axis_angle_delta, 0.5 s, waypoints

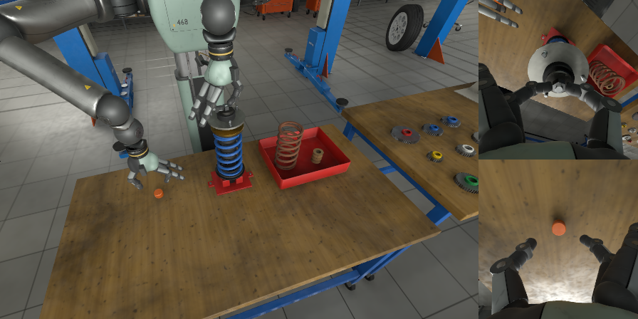R 430 -281 76, 0 0 -100, -1 100 0, 71, tips 0 -46 145, 23 103 129, 0 43 147, -23 102 129. L 445 -2 333, 0 1 -100, -47 88 1, 18, tips 0 20 129, 23 -103 129, 0 -16 131, -23 -102 129. Base. Camera 990 -126 686, -67 20 -72, 30 95 -2

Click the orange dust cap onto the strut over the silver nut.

right position: 0.0 0.0 0.0; gripper: 7.1; thumb: 0.0 0.1 0.0; index: 0.0 0.0 0.0; middle: 0.0 0.1 0.0; ring: 0.0 0.0 0.0
left position: 0.0 0.1 -0.1; rotation: -0.01 0.00 -1.00 62.9; gripper: 0.0; thumb: 0.0 -2.6 -2.0; index: 0.0 0.7 0.6; middle: 0.0 3.8 -3.8; ring: 0.0 0.6 0.5
base: 0.0 0.0 0.0
